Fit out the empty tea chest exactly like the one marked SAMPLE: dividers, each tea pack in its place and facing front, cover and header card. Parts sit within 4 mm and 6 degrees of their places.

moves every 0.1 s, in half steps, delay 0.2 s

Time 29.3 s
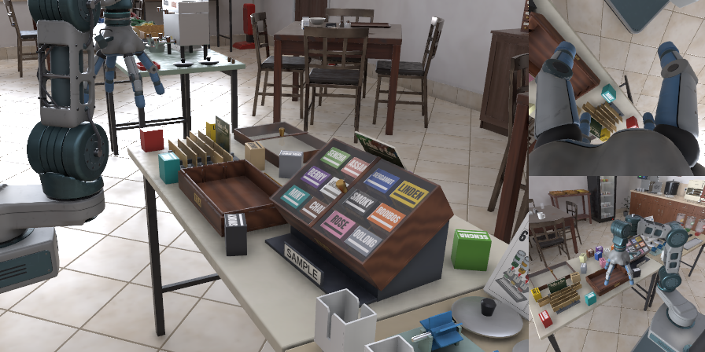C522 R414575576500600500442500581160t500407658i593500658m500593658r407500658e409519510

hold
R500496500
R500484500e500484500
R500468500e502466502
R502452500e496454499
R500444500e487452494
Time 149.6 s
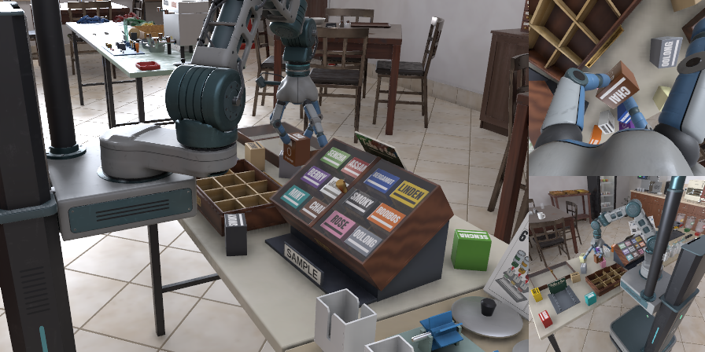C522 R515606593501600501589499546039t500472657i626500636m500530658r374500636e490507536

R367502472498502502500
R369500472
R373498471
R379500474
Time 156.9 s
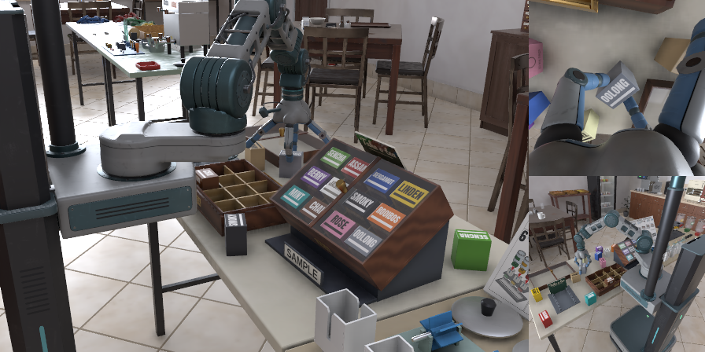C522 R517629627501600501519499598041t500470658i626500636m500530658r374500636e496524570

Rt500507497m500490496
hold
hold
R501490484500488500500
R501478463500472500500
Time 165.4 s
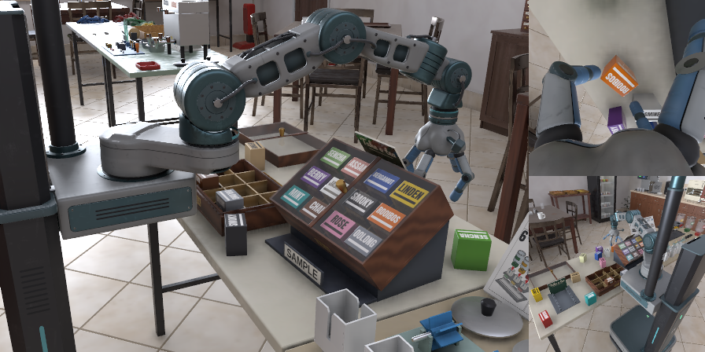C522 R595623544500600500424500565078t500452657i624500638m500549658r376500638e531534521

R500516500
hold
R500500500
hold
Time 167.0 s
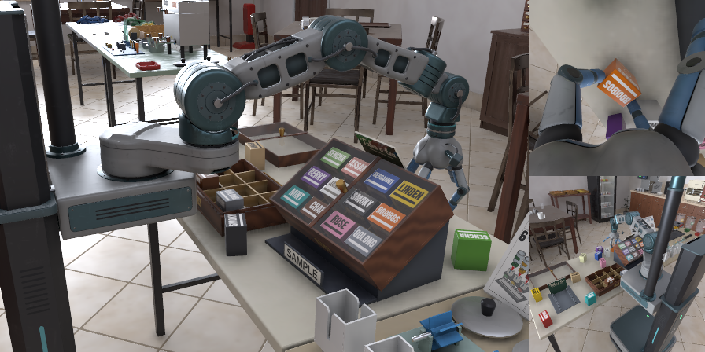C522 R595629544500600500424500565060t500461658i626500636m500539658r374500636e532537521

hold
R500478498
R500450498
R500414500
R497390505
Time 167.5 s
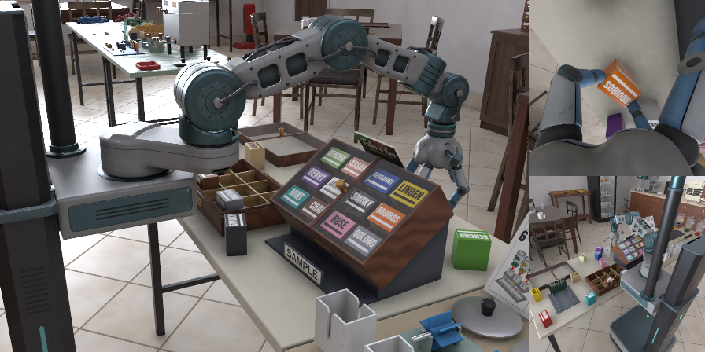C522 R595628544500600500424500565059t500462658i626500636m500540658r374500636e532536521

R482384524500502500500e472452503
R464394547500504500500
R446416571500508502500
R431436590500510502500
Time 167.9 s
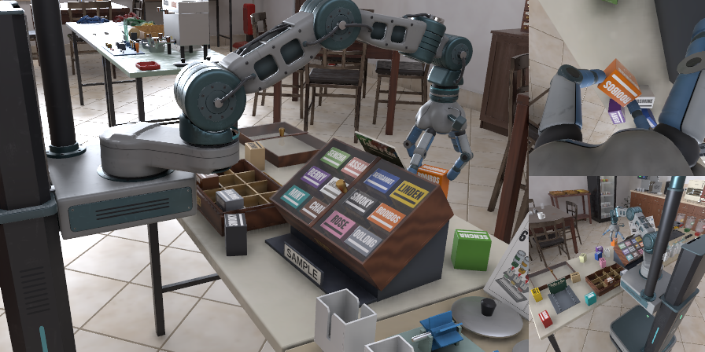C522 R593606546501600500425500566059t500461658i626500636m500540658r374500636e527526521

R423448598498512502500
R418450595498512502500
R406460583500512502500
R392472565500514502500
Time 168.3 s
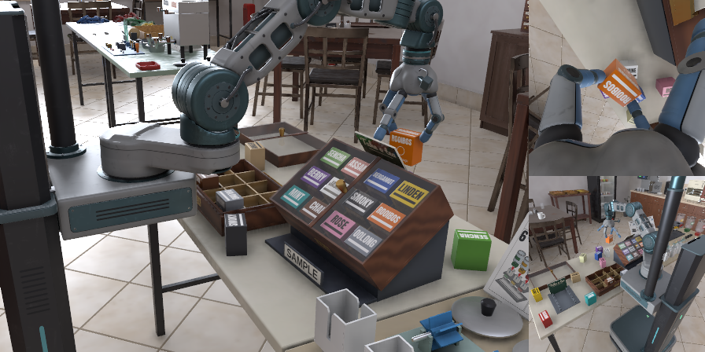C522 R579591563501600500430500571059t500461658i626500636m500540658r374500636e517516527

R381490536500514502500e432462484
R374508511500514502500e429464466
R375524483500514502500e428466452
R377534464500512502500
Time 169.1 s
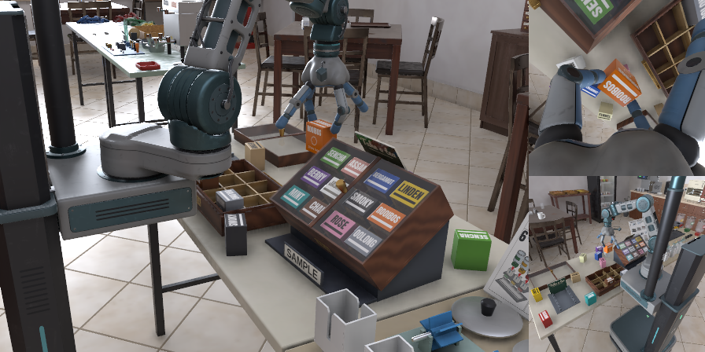C522 R531592570501600500446501584059t500462658i626500636m500540658r374500636e488499517

R389542451498510502500
R398540454499510504500
R422530464501508504500
R447520477500506502500
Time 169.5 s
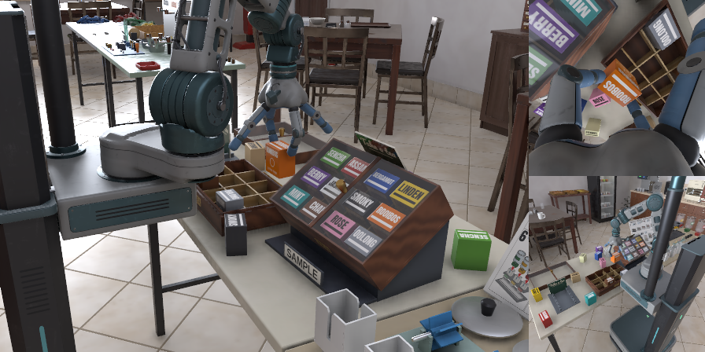C522 R506602559502600500453501588059t500462658i626500636m500540658r374500636e476495507

R473510489
hold
hold
hold
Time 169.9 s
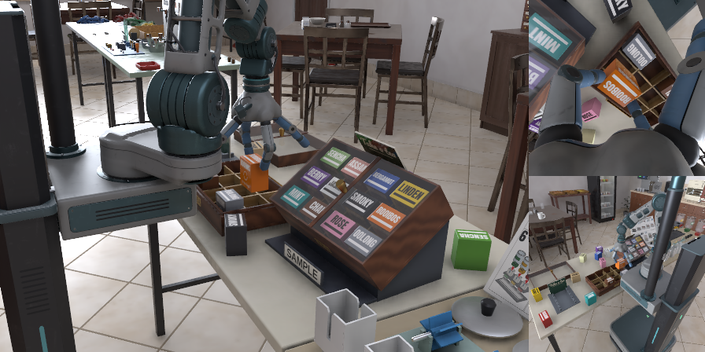C522 R494607553501600500457500590059t500462658i626500636m500540658r374500636e472494503

R500518502500500502500
R502538502501500504500
R502556500e517518537
R500564500e518522541
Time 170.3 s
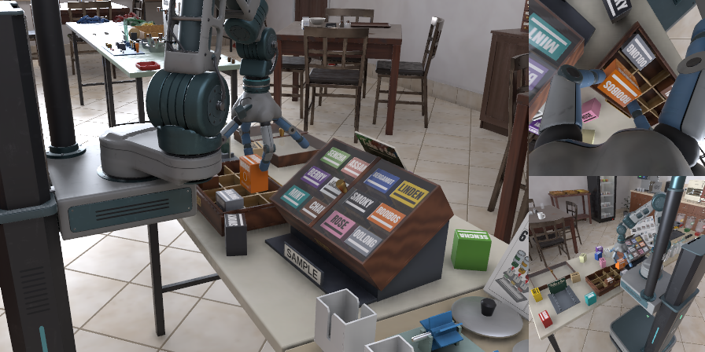C522 R494607553500600500457500590059t500462658i626500636m500540658r374500636e472494504

R498560498e520522541
R500552500e516520534
R500538500
R500524500
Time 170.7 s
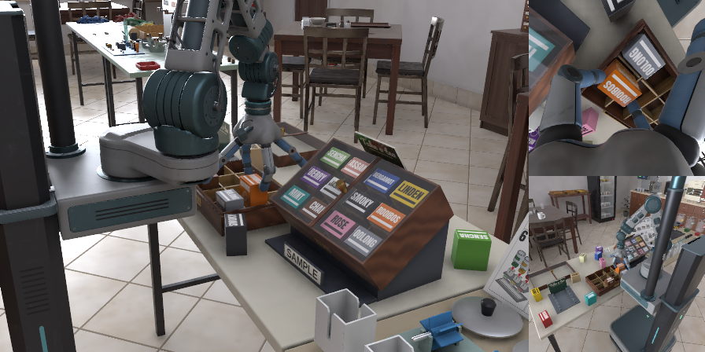C522 R494619553498600500457499590059t500462658i626500636m500540658r374500636e477498513

hold
R500502500
hold
hold
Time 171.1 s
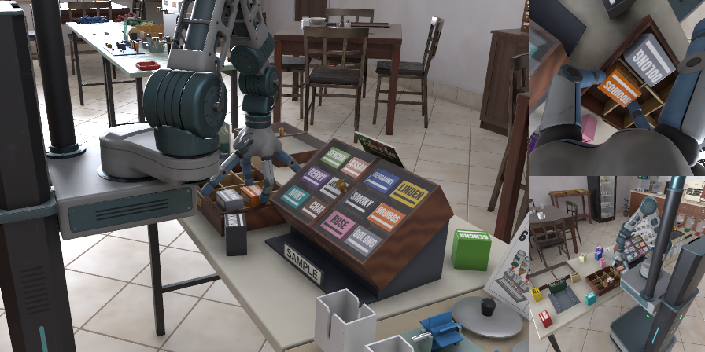C522 R494627553498600500457499590059t500462658i626500636m500540658r374500636e479501517

Rt500492500m500506500
Rt500487500m500508500
Rt500488499m500508500
Rt500496500m500504500
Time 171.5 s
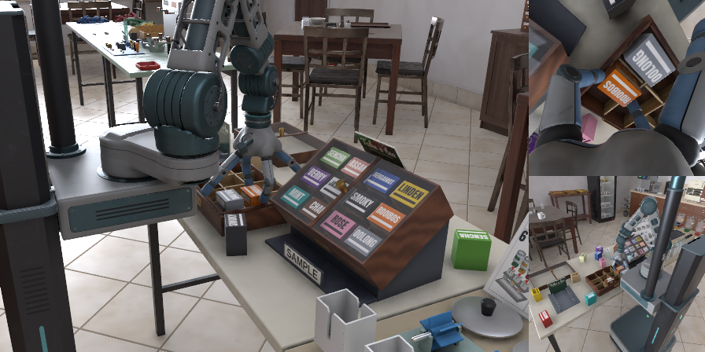C522 R494627553499600500457499590065t500458658i626500636m500542658r374500636e478501517

Rt500503500m500499500
Rt500505501
Rt500504500
hold
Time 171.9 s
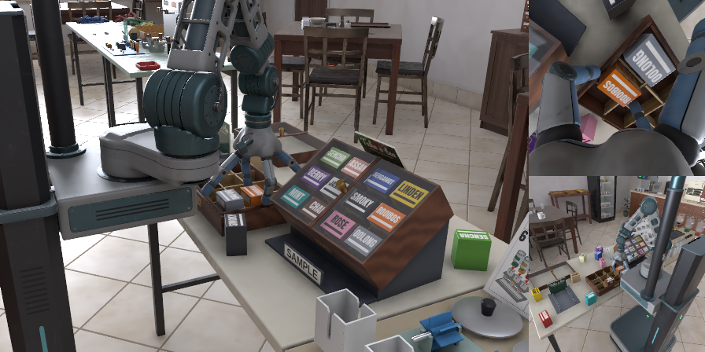C522 R494627553499600500457499590075t500452657i626500636m500546658r374500636e478501517

hold
R504480501t500497500i498500502m500503500r502500502
R511458504500504500500
R532436508500518500500
R558422516498530500500
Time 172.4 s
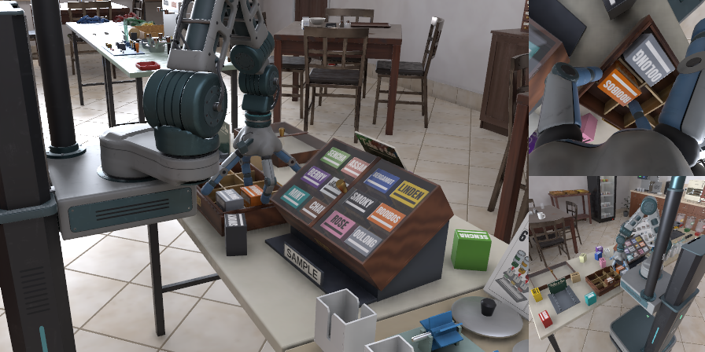C522 R494625553499600500457499590072t500454657i626500636m500546658r374500636e478500516

R579418522498538500500
R590420526498544500500
R595420527498546500500
R597420527498546498500
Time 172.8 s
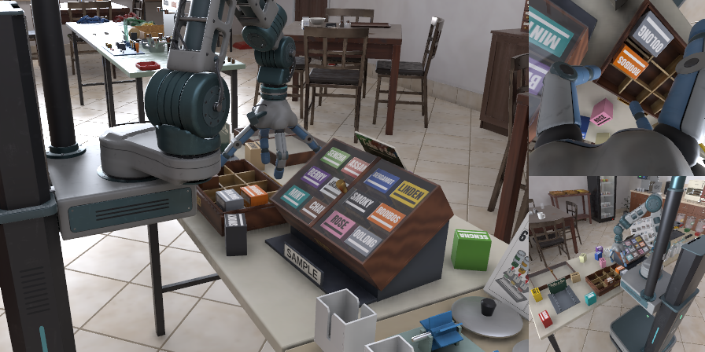C522 R505609556499600500475499597077t500452658i624500638m500548658r376500638e478497509

R596422525500548498500
R597426521500550500500
R605434509500554500500
R611446494498558498500
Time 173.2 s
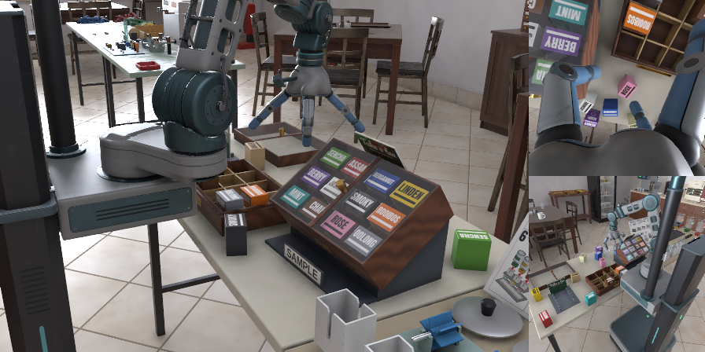C522 R525592562499600500509500600077t500452658i624500638m500548658r376500638e484497511

R613468471498560498500e556524514
R611490451500562498500e557528502
R603512430500560498500e553528490
R591530420500556498500
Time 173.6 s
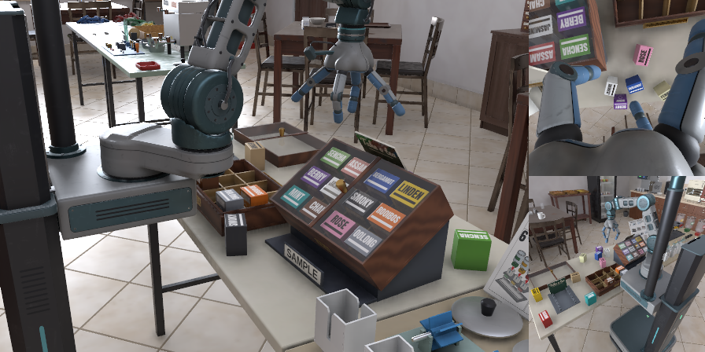C522 R548580562499600500549501587077t500452658i624500638m500548658r376500638e495500516

R580542414500550498500
R575548409500548498500
R574550407500546498500
R573550409500546498500
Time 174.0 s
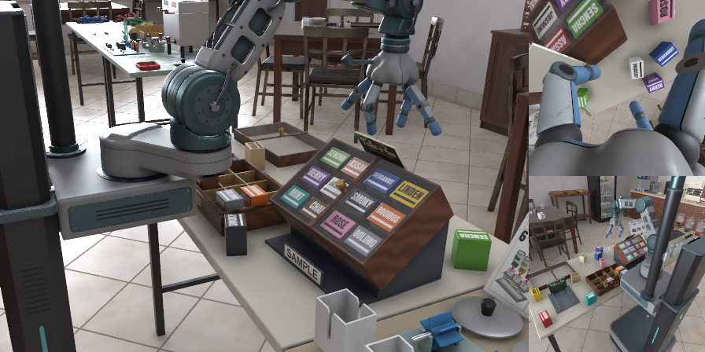C522 R568586546499600500580501560077t500452658i624500638m500548658r376500638e506506513

R573550411500546498500
R573550411500546498500
R573550409500546498500e555556469
R571552412498544498500e552566472
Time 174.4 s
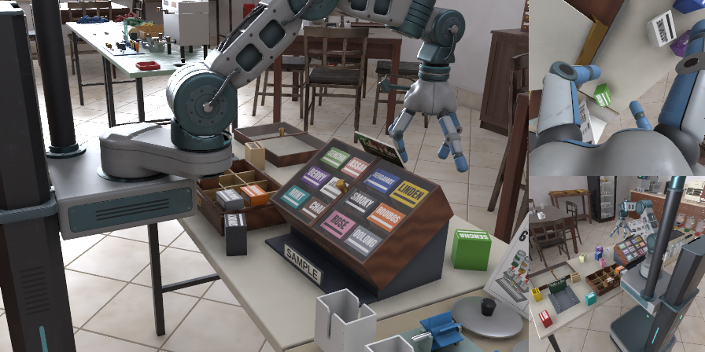C522 R584596527499600500596501529077t500452658i624500638m500548658r376500638e518514507

R564558419498540498500
R555564433500534498500
R535558459500522498500
R515546483499510496500
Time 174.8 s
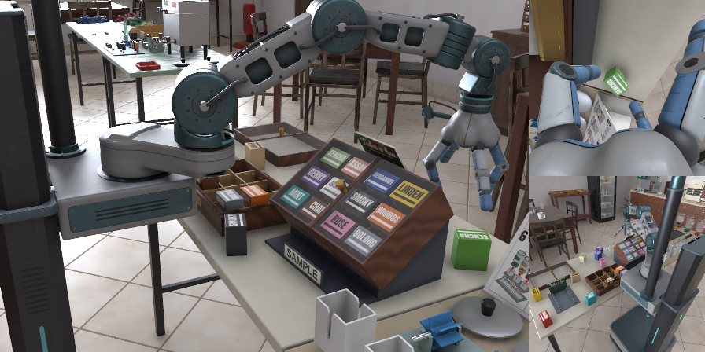C522 R599608508499600500600501497077t500452658i624500638m500548658r376500638e530528502

R504524499
R500508500
hold
R500500500500500500500
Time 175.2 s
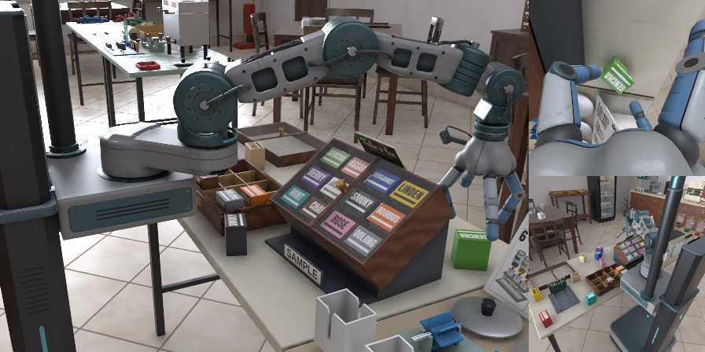C522 R604617503499600500599501486077t500452658i624500638m500548658r376500638e534535500

hold
R500502500
R500514502
R500528502
R500540502
R498544500
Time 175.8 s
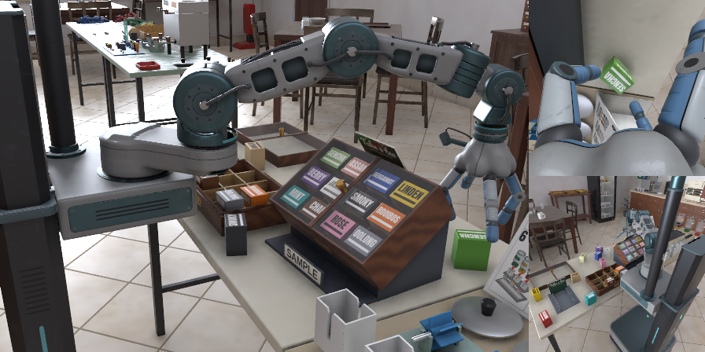C522 R604618503500600500599500486077t500452658i624500638m500548658r376500638e534536500

R500538500
R500530500
R500516500
hold
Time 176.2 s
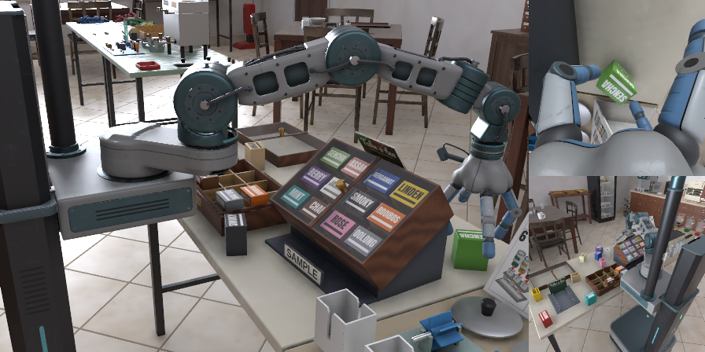C522 R604626503500600500599500486077t500452658i624500638m500548658r376500638e536540501

hold
hold
Rt500509500i502500498m500491500r498500498
hold
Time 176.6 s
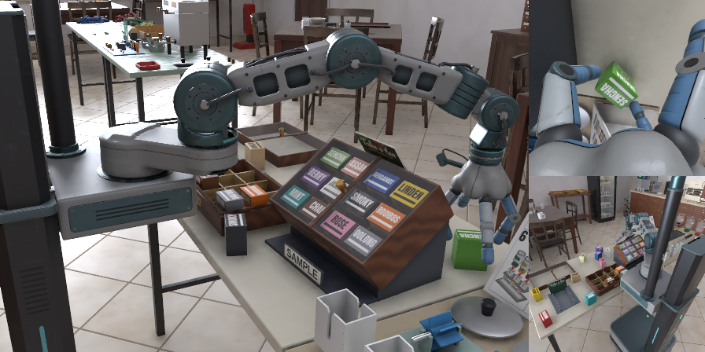C522 R604629503500600500599500486077t500452658i624500638m500548658r376500638e536540501

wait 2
Rt500502500m500497499
Rt500503500m500495499
Rt500504499m500493498
Rt500505499m500492498
Rm500491498
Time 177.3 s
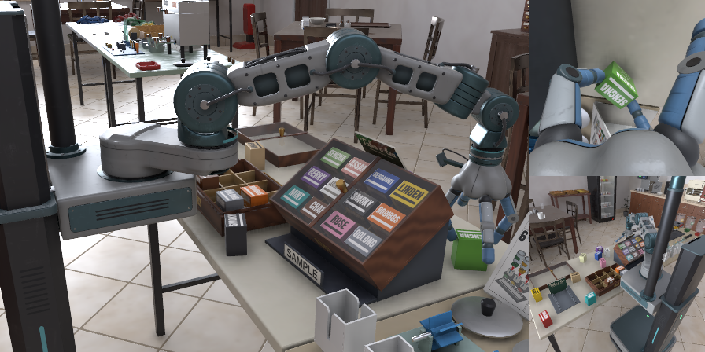C522 R604629503500600500599500486061t500460658i626500636m500540658r374500636e536540501

Rt500505498m500491497
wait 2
R496490521500494500500
R488478545500484500500
R482462577498472500500e482466536
R476450598498462500500e478462545
R472444613500458500500e477460551
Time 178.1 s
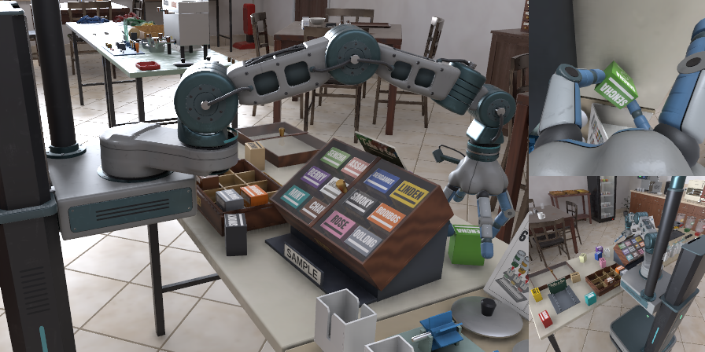C522 R603628506500600500599500489059t500461657i626500636m500539657r374500636e535538503

R469442618500456502500e476462555
R469442620500456502500e476468557
R469442618500456502500e478474557
R460446615500454502500e476474555
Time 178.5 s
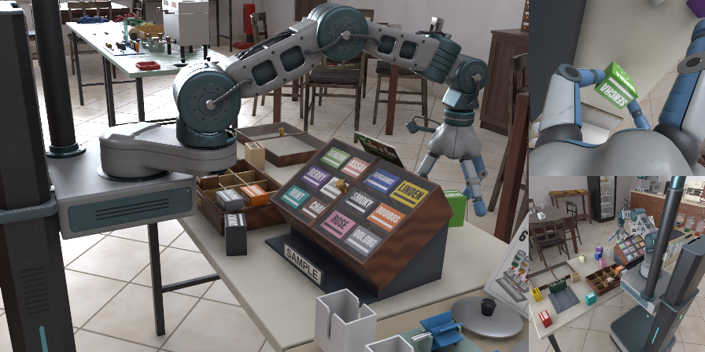C522 R597616530500600499598500522059t500461657i626500636m500539657r374500636e530529513

R452452613500452500500e471474552
R437460609500452500500
R421468602500452502500
R407478593500450502500
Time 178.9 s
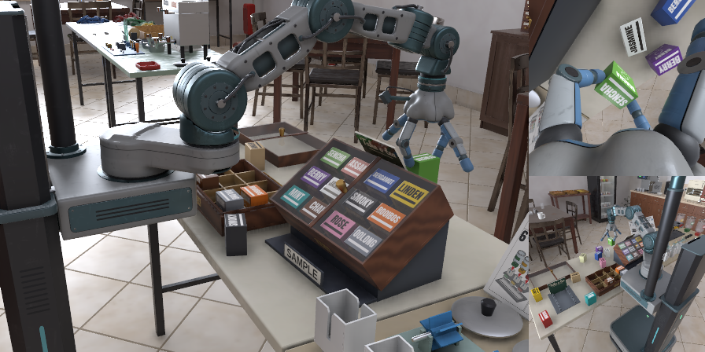C522 R588604555501600499584500554059t500461657i626500636m500539657r374500636e524523525

R397488582500450502500
R387498568500452502500
R381504559500456502500
R378508553500456502500e442478505
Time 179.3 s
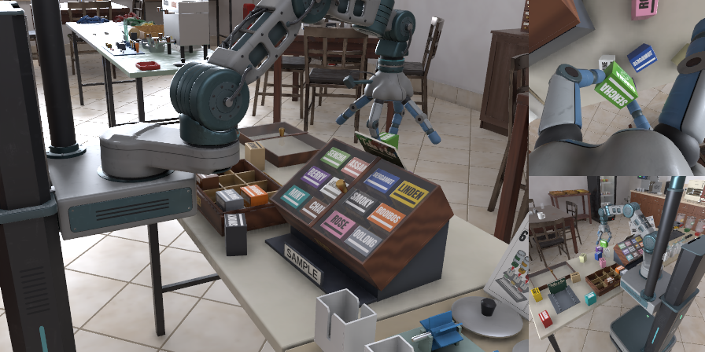C522 R568599575500600499559500581059t500461657i626500636m500539657r374500636e513515532

R378510553500456502500e444484506
R377512551500456502500
R378512553500456502500
R378510553500456502500
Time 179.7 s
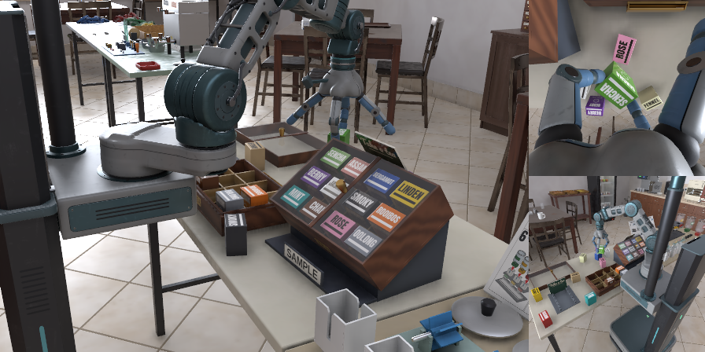C522 R545601585500600499533500594059t500461657i626500636m500539657r374500636e500510533

R377510551500456502500
R377512551500456500500
R377512551500456500500
R381512551500458502500
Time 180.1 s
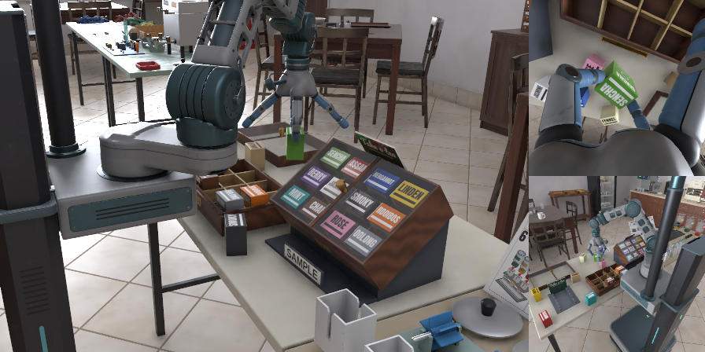C522 R518603596500600500500500600059t500461657i626500636m500539657r374500636e489507537

R391510547500462502500e463508533
R415508536500470502500e472508526
R443504523500478500500e479508518
R474502513e490504510
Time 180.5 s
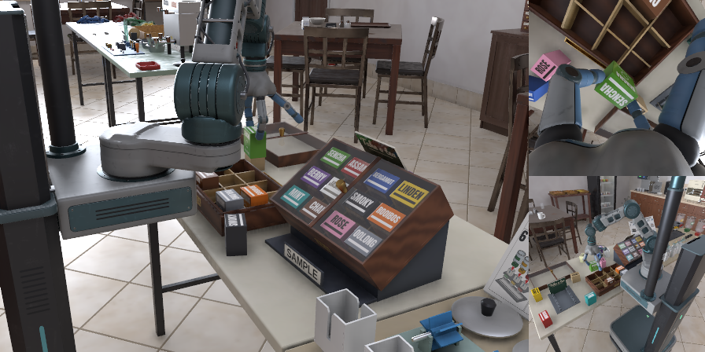C522 R492606606500600500468500595059t500461657i626500636m500539657r374500636e480507544

R493500503500498502500
hold
hold
hold
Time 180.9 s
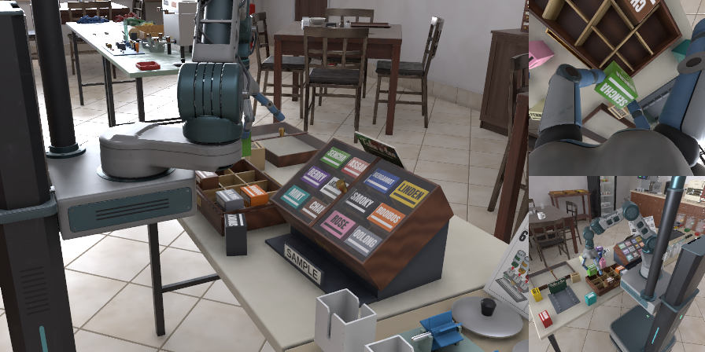C522 R481607610500600500456500590059t500461657i626500636m500539657r374500636e477508547

hold
R500518500
R500540498502498500500
R498556498
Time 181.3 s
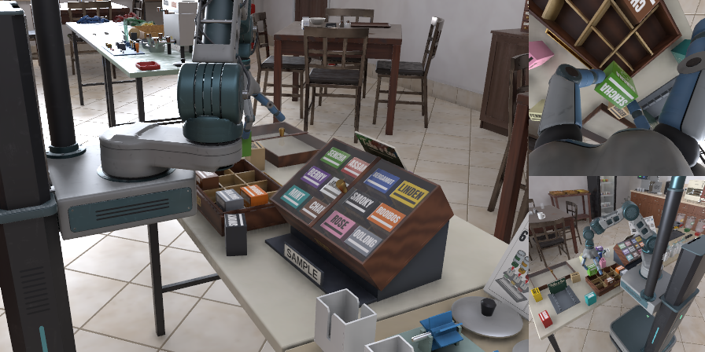C522 R481607610500600500456500590059t500461657i626500636m500539657r374500636e477508547

R500562500
R500562500
R500556500
R500538498
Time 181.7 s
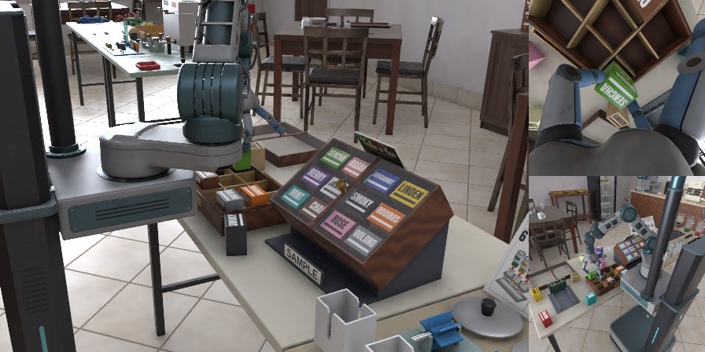C522 R481618610500600500455500590059t500461657i626500636m500539657r374500636e477511551

R500524498
R500510500
hold
hold
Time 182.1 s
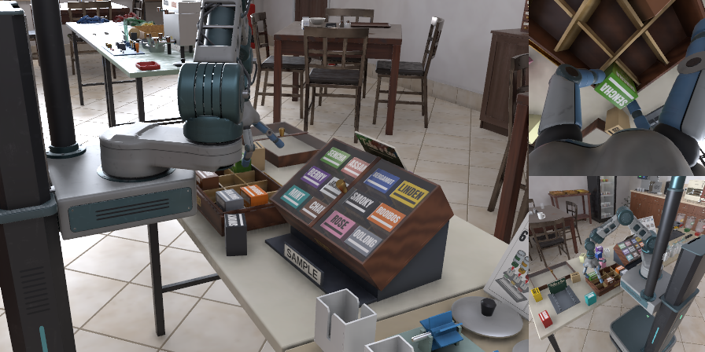C522 R481627610500600500455500590059t500461657i626500636m500539657r374500636e477515555

Rt500492500m500507500
Rt500489500m500508500
Rt500487500m500508500
R500500500500500498500t500497500m500504500
Rt500503500m500500501
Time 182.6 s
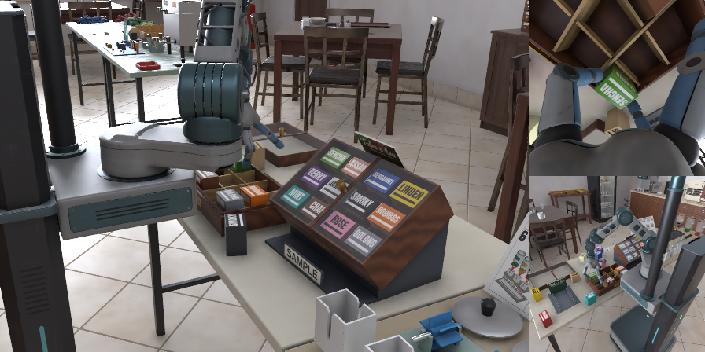C522 R481627610500600500455500590069t500455657i626500636m500543657r374500636e477515555

Rt500505500m500498500
Rm500498500
hold
hold
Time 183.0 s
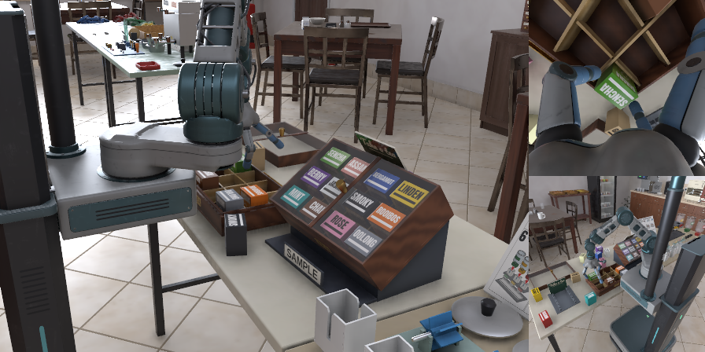C522 R481627610501600500455500590075t500452657i626500636m500547657r374500636e477515555

R500480500
R496460501500496500500
R474446505500476500500
R447444510500452500500
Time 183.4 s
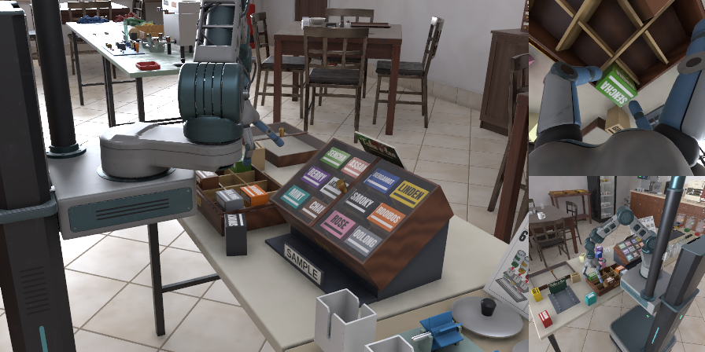C522 R481625610501600500455500590072t500454657i626500636m500545657r374500636e477514554

R423464514498434500500e467492498
R412490516498422500500e464504513
R408504517500418500500
R408506517500416500500
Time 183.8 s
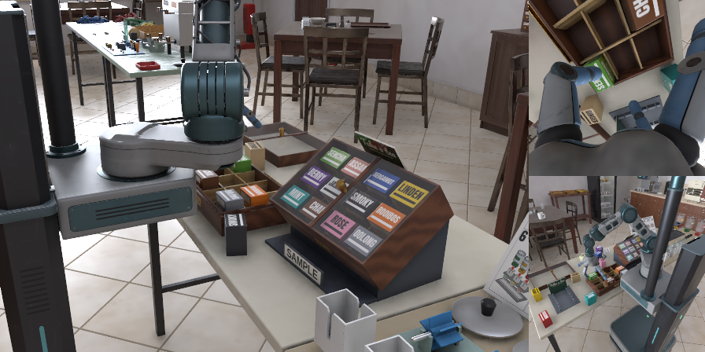C522 R468615612500600500425500566072t500454657i626500636m500545657r374500636e473510551

R407506515500416500500
R407506515500418500500
R412504516500422500500
R419504515498428500500
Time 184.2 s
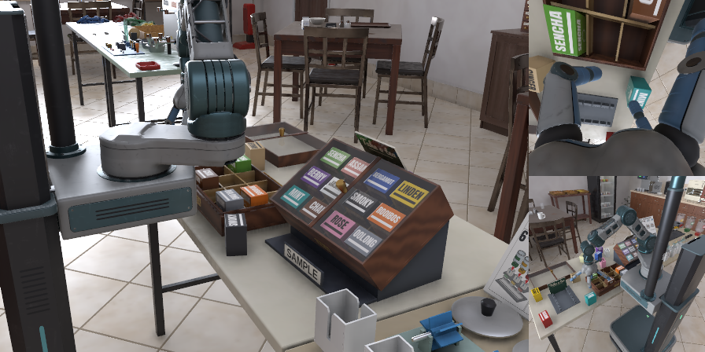C522 R448616615500600500400500508072t500454657i626500636m500545657r374500636e464511556

R439502511500444502500
R461502507500464502500
R480500504500482500500
hold
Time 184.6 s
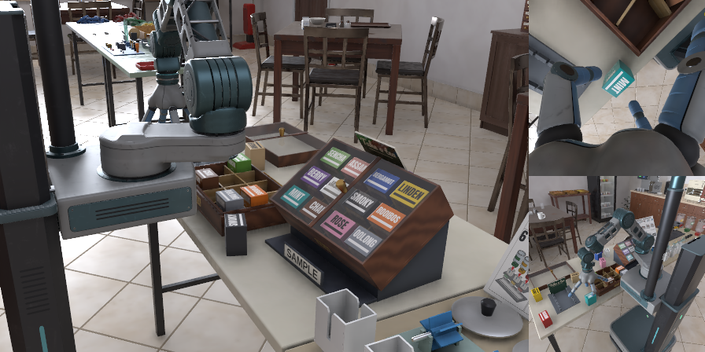C522 R433617618500600500408500461072t500454657i626500636m500545657r374500636e457512562

R500500500
hold
R500502500
R500514500
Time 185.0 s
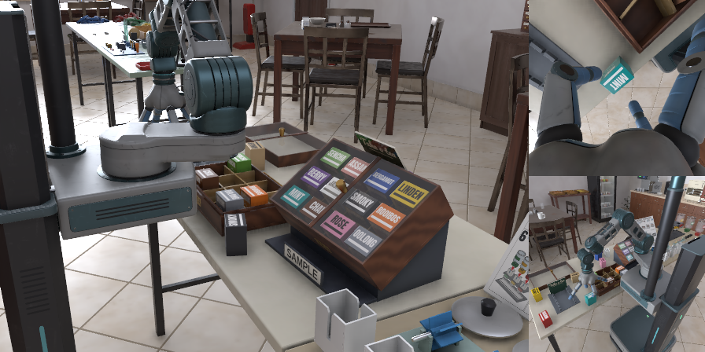C522 R431617618500600500410500457072t500454657i626500636m500545657r374500636e456512563

R502528500502502502500e498516502
R502540498e497522505
R502542498
R500538500
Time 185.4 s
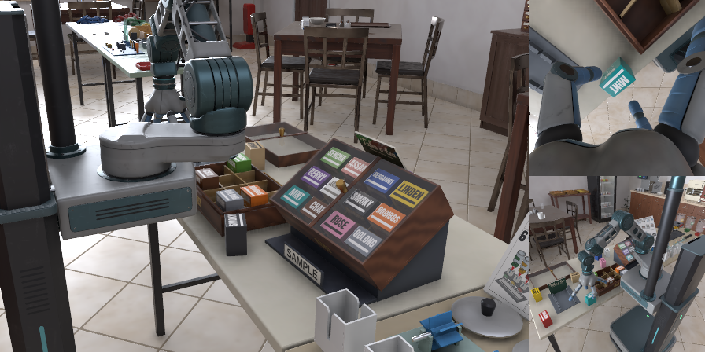C522 R432621618500600500409500458072t500454657i626500636m500545657r374500636e455514563

R500530500
R500518498
hold
R500500500
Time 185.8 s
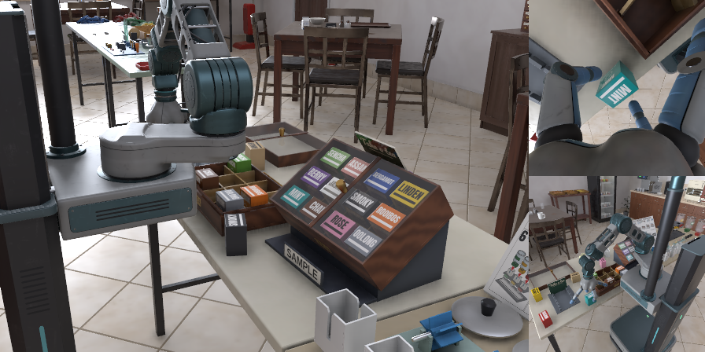C522 R432629618500600500409500458072t500454657i626500636m500545657r374500636e454518566

hold
Rt500510501m500493501
Rt500509502m500495502
Rt500510501m500495501
Rt500510499m500493500
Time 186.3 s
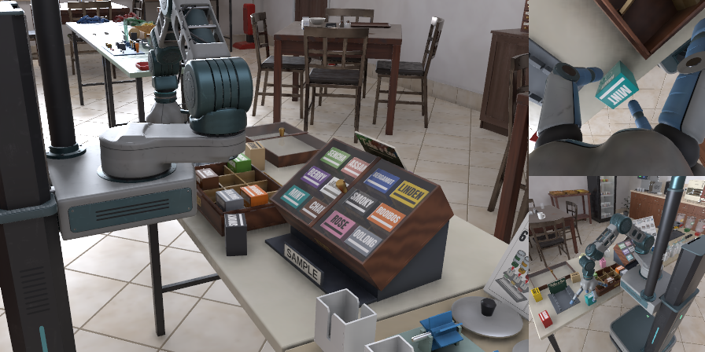C522 R431629618500600501409500458069t500456657i626500636m500544657r374500636e454518566

Rt500508499m500492499
Rm500492499
Rm500492499
hold
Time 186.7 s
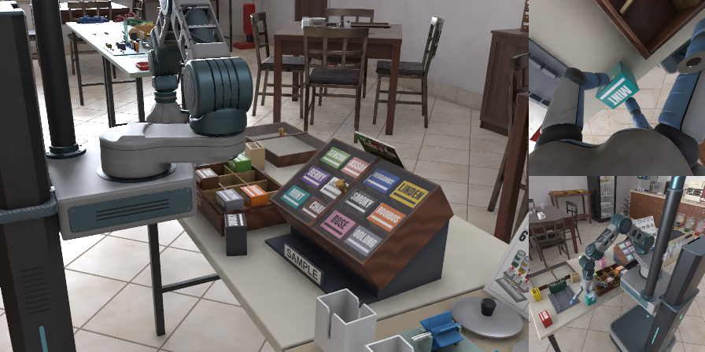C522 R431629618500600501409500458048t500470658i626500636m500536658r374500636e454518566

Rt500501500m500494499
Rt500502500m500492499
Rt500503499m500492498
Rt500505499m500491498
Rt500506498m500491497
R500498500500502500500t500507497m500491496
